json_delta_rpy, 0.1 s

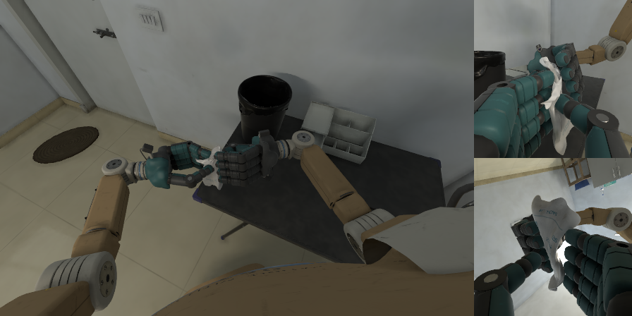R 451 -115 955, 10 99 0, -92 10 38, 37, tips 0 -33 180, 43 30 183, 14 30 183, -14 30 183, -43 30 183. L 467 -61 940, -25 -97 0, -97 25 3, 0, tips 0 16 180, 43 -9 184, 14 -9 184, -14 -9 184, -43 -9 184. Camera 88 -27 1488, 55 -20 -81, -35 -94 0

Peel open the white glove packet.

{"right": {"grip": 0.18}}
